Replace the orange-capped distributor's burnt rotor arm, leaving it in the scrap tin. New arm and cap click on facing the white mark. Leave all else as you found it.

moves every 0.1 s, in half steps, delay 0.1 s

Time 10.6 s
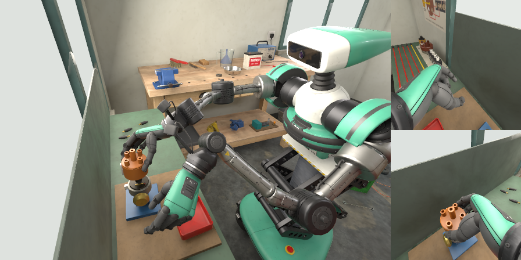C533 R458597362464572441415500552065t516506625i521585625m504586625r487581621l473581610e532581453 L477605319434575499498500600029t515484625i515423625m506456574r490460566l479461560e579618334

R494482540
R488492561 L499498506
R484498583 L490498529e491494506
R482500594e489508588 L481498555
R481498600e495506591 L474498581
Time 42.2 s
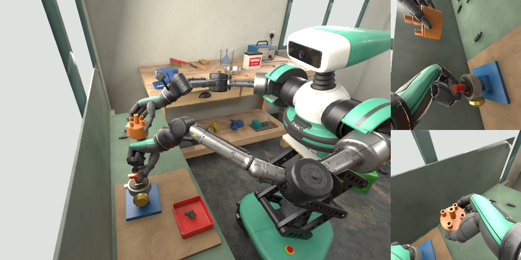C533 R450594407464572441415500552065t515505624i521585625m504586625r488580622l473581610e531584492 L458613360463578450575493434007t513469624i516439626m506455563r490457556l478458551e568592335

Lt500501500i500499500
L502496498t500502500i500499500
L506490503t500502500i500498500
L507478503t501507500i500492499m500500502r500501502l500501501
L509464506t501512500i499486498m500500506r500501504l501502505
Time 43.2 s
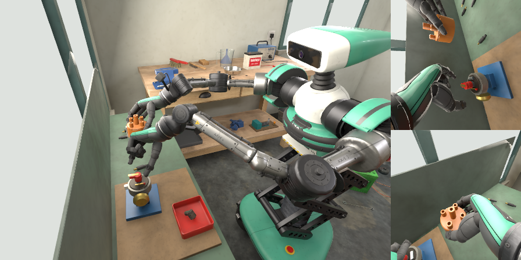C533 R450594405464572441415500552065t515505624i521585625m504586625r488580622l473581610e531584492 L461603359463578450575493434049t514497625i515410625m506456572r490459564l478461558e568588334

R521500398e487488418 L536502399t500512498i500487498r500500501
R523500388502500498500e491484407 L539500391m500500501r500500501
R524498386e499486400 L541500392i500497499
R525500393502500498500e505488399 L540498400
R523498399e512488405 L533500413
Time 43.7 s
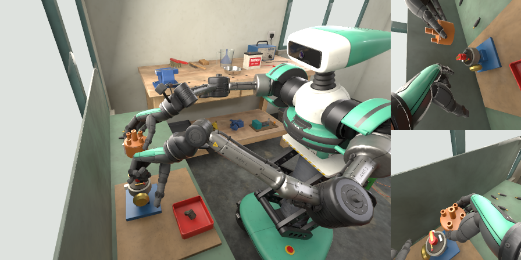C533 R455595379465574442415501552065t515505624i521585625m504586625r488580622l473581610e529582471 L470603334463578450575493434071t515512623i515394623m506457574r490460566l478461559e578591320

R519500412e515488413 L525500435
R515500430500500500500 L512498468
R511506455
R506516481500500500500
R501532496
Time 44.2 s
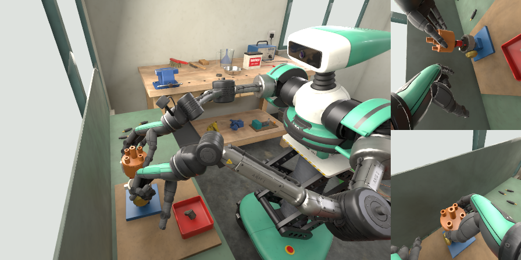C533 R459596361466575443415501552065t515505624i521585625m504586625r488580622l473581610e532579451 L475603323463578450575493434071t515512623i515394623m506457574r490460566l478461559e585592313

R500544502
R502544502 L500500500
R502534500
R502518500
R500508500
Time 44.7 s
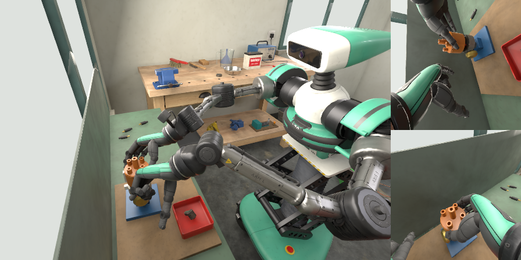C533 R459605361466575443415501552065t515505624i521585625m504586625r488580622l473581610e532584452 L474603323463578450575493434071t515512623i515394623m506457574r490460566l478461559e585592313

hold
hold
R502498500
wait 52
R500500500
R500504502
R498508502
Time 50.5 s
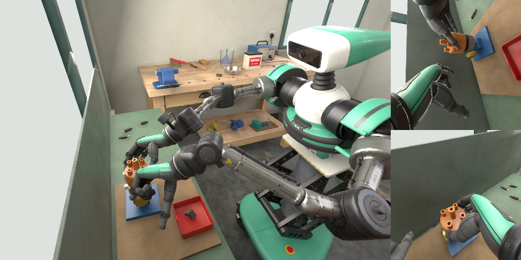C533 R459606361466575443415501552065t515505624i521585625m504586625r488580622l473581610e532585452 L474603323463578450575493434071t515512623i515394623m506457574r490460566l478461559e585592313

R498510502500500502500
R498510500
R500510500
R500510500
R502510500
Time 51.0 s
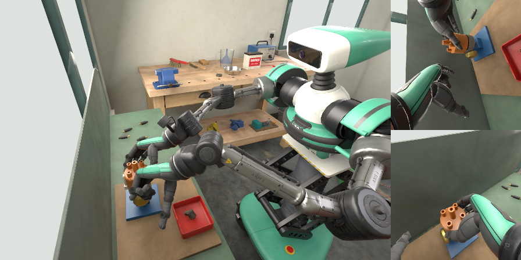C533 R458609361465574443415500552065t515505624i521585625m504586625r488580622l473581610e532586452 L474603323463578450575493434071t515512623i515394623m506457574r490460566l478461559e585592313

R502510498e500498502
R500514498
R500516498
R500522498
R500526498
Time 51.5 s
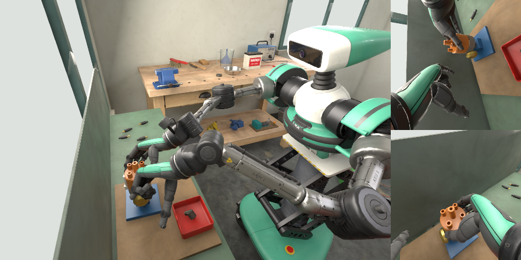C533 R458610361465574442415500552065t516506624i521585625m505586625r488580622l473581610e532586452 L475603323463578450575493434071t515512623i515394623m506457574r490460566l478461559e585592314

R498502500500500500500
R499500496500500498500
hold
R500502498500500498500
hold
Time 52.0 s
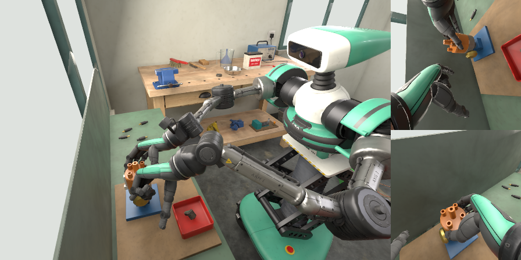C533 R458610361465574443415499552065t516505624i521585625m504585625r488580622l473581610e532586453 L475604323463578450575493434071t515512623i515394623m506457574r490460566l478461559e585592313

hold
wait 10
R501500496500500498500t500539493i499478497m500488498r501495499
Rt500515500i499491500m500495500r500498500
Rt500499500i500501500m500501500r500501500
R500498498r500501500l500502500
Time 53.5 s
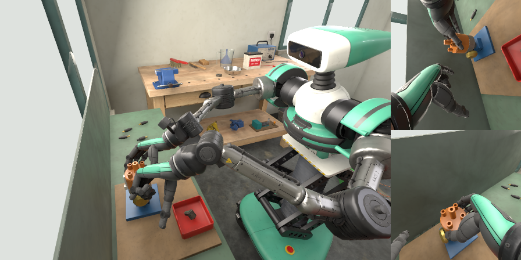C533 R458610361465574443415500552067t516504624i521586625m504586625r488581622l473581610e532586452 L474603323463578450575493434071t515512623i515394623m506457574r490460566l478461559e585592313

R502494500t501499500i500502500m500502500r500502500l500503500
R505488505t501499500i500502500m500502500r500502500l500503500
R513474517t500496499i500504500m500505500r500506500l500506500
R519462528t499492500i500510500m500510500r500512500l500509498
R520452534t499490500i500513500m500514500r500515500l500511496
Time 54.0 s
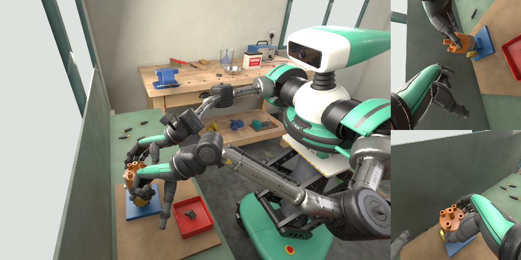C533 R460606363465574443415500552076t516500624i521591625m504591625r487586622l472588609e532586454 L474604323463578450575493434071t515512623i515394623m506457574r490460566l478461559e585592313

R520448534t499489499i500513499m500513500r500514500l500512494
R521442537t500492499r500513500e492474539
R523436539t500496499r500508500
R523438539l499506497
R520448532l499506497
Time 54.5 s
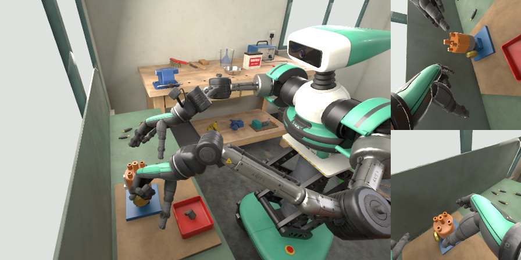C533 R465592372465574443415500552096t515487623i521604625m504606626r487607622l473599605e530581464 L475603323463578450575493434071t515512623i515394623m506457574r490460566l478461559e585591313

R511470518 L500500500
hold
hold
hold
R502498500
hold
